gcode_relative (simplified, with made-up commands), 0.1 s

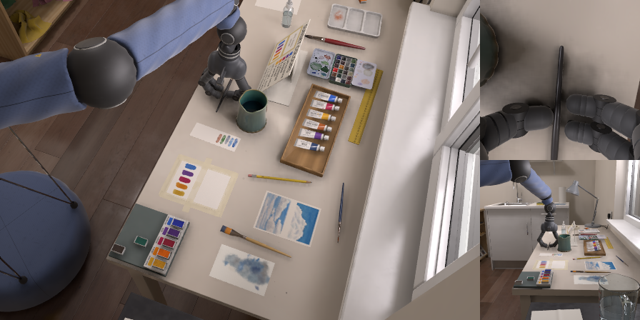R 806 260 753, -7 1 -100, -96 26 7, 12, tips 0 -19 158, 15 16 161, -15 16 161. Base. Camera 864 -618 1823, 0 52 -85, 100 6 4

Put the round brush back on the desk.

G91 G1 X0.0 Y0.0 Z0.0 A0.0 B0.0 C0.0 S28.8
M100 (thumb) 0.0 -1.0 0.2
M100 (middle) 0.0 -1.5 -0.4
